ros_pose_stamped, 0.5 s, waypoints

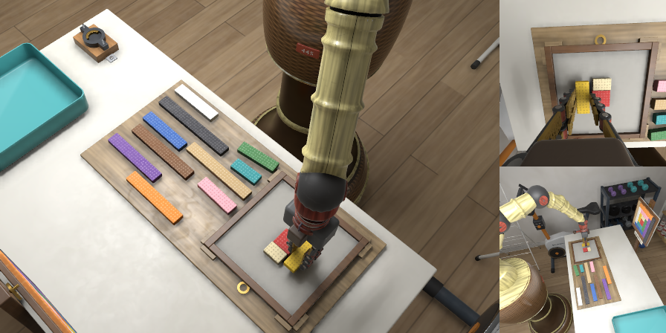R 672 184 70, 0 0 -100, -31 -95 0, 28. Base. Camera 1104 232 1093, -48 -19 -86, -42 91 3
pose: {position: {x: 0.6722, y: 0.1836, z: 0.0696}, orientation: {x: -0.988, y: 0.157, z: -0.002, w: 0.001}}
gripper: {position: 0.0285}
base: {forward: 0.0000, left: 0.0000, turn_left: 0.000}

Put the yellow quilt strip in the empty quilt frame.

pose: {position: {x: 0.6729, y: 0.1820, z: 0.0638}, orientation: {x: -0.987, y: 0.161, z: -0.002, w: 0.001}}
gripper: {position: 0.0209}
base: {forward: 0.0000, left: 0.0001, turn_left: 0.000}
